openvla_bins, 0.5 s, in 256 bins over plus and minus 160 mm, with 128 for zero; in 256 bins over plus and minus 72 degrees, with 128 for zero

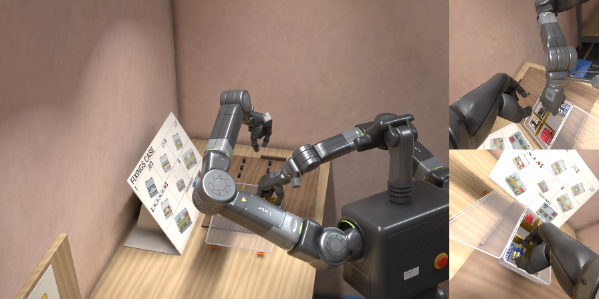R 145 183 1840, -2 83 55, -97 -14 17, 18, tips 15 24 124, 15 68 125, 6 45 62, -10 42 56, -22 42 51. L 113 -12 1741, 1 84 55, -66 42 -63, 12, tips 15 -28 124, 15 -66 125, 6 -43 74, -10 -40 66, -21 -39 60. Camera 1221, -1 -84 -55

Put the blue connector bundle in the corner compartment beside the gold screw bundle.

129 128 128 128 128 128 54 127 119 130 127 137 130 128 128 128 128 128 128 128 128 128 128 128 128 128 128 128 30 128 128 128 128 128 128 128 128 128 128 128 128 128 128 128
